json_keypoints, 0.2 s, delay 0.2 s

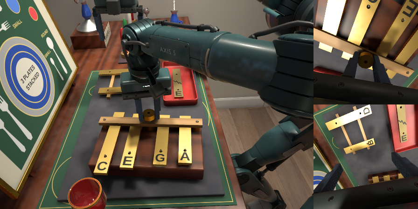R 546 -300 221, 1 0 -100, -96 27 -1, 110. L 509 -66 103, 1 0 -100, 100 -6 1, 30. Base. Camera 543 380 504, -10 -76 -64, -98 17 -6
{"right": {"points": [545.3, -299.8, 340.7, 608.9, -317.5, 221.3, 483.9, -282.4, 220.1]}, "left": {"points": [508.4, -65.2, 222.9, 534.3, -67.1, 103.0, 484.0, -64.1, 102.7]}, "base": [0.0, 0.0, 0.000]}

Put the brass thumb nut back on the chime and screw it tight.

{"left": {"points": [508.6, -65.1, 215.5, 519.5, -66.2, 95.6, 499.2, -65.0, 95.4]}, "base": [-0.1, -0.1, 0.000]}
